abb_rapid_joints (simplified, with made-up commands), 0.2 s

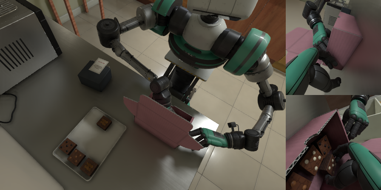R joints 95 26 -92 108 65 -47 -12, 482 104 934, 49 2 -87, -5 100 0, 42, tips 15 18 124, 24 77 125, 6 74 125, -10 42 57, -21 41 52. L joints -8 51 16 123 108 -51 -87, 460 223 935, 63 -33 -70, -4 89 -46, 30, tips 15 -24 124, 24 -69 125, 6 -69 125, -10 -40 66, -22 -39 60. Torso joints 224. Base. Camera 731 106 1586, -45 -24 -86, -58 81 8
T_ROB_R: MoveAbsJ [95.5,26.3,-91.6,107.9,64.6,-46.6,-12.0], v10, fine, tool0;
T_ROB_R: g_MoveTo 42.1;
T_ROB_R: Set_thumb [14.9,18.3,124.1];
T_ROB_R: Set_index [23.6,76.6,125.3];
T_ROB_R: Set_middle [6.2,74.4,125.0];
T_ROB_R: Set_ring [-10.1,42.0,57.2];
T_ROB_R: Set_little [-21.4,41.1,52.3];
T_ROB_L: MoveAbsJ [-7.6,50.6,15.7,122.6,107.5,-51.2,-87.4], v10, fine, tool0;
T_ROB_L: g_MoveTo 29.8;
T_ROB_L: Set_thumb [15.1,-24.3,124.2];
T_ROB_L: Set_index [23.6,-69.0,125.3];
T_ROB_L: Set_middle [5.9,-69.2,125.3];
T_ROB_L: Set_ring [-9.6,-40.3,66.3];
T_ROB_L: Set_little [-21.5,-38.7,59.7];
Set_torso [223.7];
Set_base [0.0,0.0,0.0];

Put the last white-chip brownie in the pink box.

T_ROB_R: MoveAbsJ [94.5,26.3,-92.0,107.6,63.5,-46.0,-11.8], v50, fine, tool0;
T_ROB_R: g_MoveTo 27.2;
T_ROB_R: Set_thumb [14.9,20.3,124.1];
T_ROB_R: Set_index [23.6,75.6,125.3];
T_ROB_R: Set_middle [6.2,75.4,125.0];
T_ROB_R: Set_ring [-10.1,41.0,61.2];
T_ROB_R: Set_little [-20.4,40.1,54.3];
T_ROB_L: MoveAbsJ [-7.6,50.5,15.7,122.6,107.5,-51.2,-87.5], v10, fine, tool0;
T_ROB_L: g_MoveTo 29.7;
T_ROB_L: Set_thumb [14.9,-24.4,124.2];
T_ROB_L: Set_index [23.6,-68.9,125.3];
T_ROB_L: Set_middle [5.9,-69.2,125.4];
T_ROB_L: Set_ring [-9.6,-40.4,65.9];
T_ROB_L: Set_little [-21.4,-38.7,59.8];
Set_base [0.1,0.1,0.0];
